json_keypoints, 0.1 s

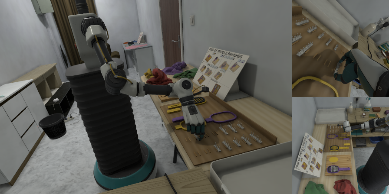R 300 -650 32, 0 0 -100, -19 -98 0, 25, tips 15 19 124, 15 75 125, 7 44 68, -9 40 60, -21 40 55. Base. Camera -71 -1140 525, 28 86 -42, 92 -36 -14
{"arm": {"points": [300.0, -650.6, 151.8, 304.4, -628.0, 31.9, 295.8, -672.4, 31.8], "thumb": [15.5, 19.0, 124.4], "index": [15.4, 74.7, 125.3], "middle": [6.7, 43.8, 68.0], "ring": [-9.5, 40.5, 60.5], "little": [-21.0, 39.6, 54.8]}, "base": [0.0, 0.0, 0.000]}

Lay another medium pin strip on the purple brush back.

{"arm": {"points": [299.9, -650.7, 155.0, 302.9, -635.5, 35.0, 297.2, -665.1, 34.9], "thumb": [16.4, 33.4, 122.0], "index": [17.1, 60.6, 123.1], "middle": [6.7, 43.8, 65.9], "ring": [-9.5, 40.5, 57.5], "little": [-20.8, 39.9, 53.3]}, "base": [0.0, -0.1, 0.000]}
